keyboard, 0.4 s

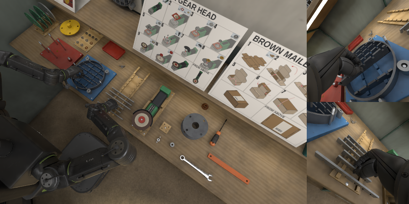R -243 984 324, 0 100 0, 58 0 82, 0, tips 12 34 104, 20 45 106, 5 45 105, -8 34 50, -18 33 45. L -446 932 513, 8 99 13, -57 16 -81, 0, tips 13 -34 104, 19 -45 105, 6 -45 105, -9 -36 47, -18 -35 43. Base. Camera 1013, 2 94 34, 100 -2 0

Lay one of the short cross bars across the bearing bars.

R> r9 ring 0 0 -2 little 0 0 -1 L> f6 i1 l1
